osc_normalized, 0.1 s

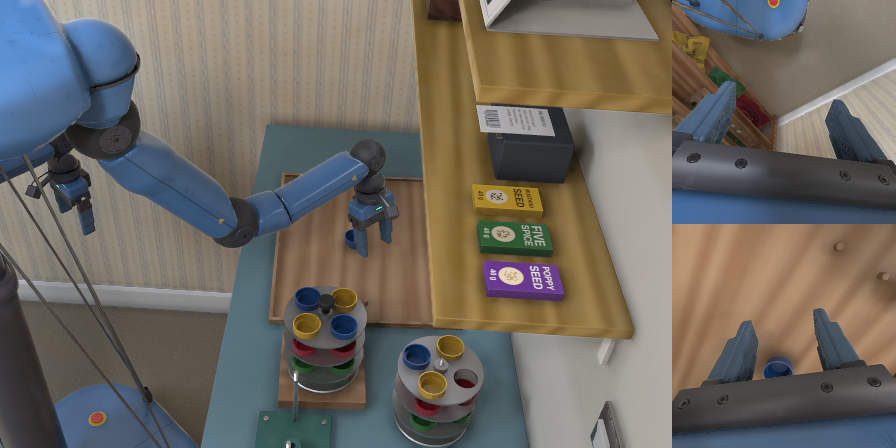R 607 -341 941, 3 -17 -99, -99 9 -4, 59. L 181 207 906, 1 0 -100, 0 100 0, 94. Base. Camera -373 -1149 2085, 55 52 -65, 71 -70 5

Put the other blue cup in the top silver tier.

[0.056, 0.124, -0.042, -0.019, 0.014, 0.112, -0.26, 0.000, 0.000, 0.000, 0.000, 0.000, 0.000, -1.00, 0.000, 0.000, 0.000]
